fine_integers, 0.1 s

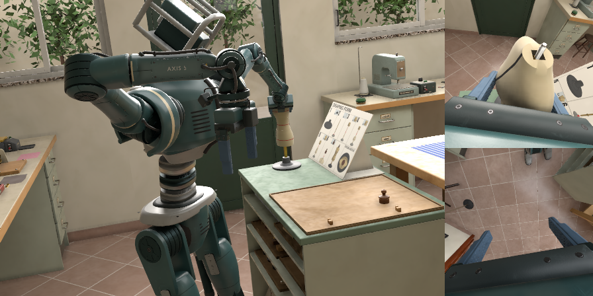R 392 -345 416, 0 0 -100, 0 100 0, 110. L -39 921 276, -34 75 -56, 91 42 1, 79. Base. Camera 903 -1312 714, -48 84 -24, 88 47 -11
39169,-34453,41609,8,31412,6,11000,-3874,92097,27576,-12039,-18952,-6441,7926,0,0,0

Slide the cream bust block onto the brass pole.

39167,-34446,41616,7,31412,1,11000,-3880,92109,27579,-12033,-18936,-6439,11000,-7,13,0
